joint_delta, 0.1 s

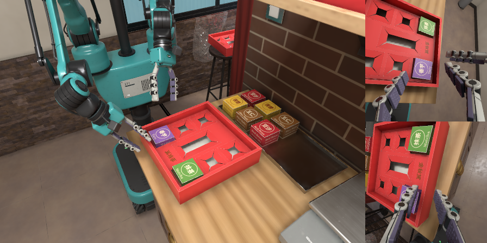R joints 11 39 139 33 87 -12, 599 -143 117, 15 53 -83, 4 -84 -53, 37. L joints -19 9 141 6 53 45, 509 -10 191, 53 -27 -80, 31 -82 48, 81. Torso joints 255. Camera 1160 -236 673, -69 30 -66, 44 89 -5

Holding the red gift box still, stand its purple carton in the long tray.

R498504505499498501500 L440546517398529501500
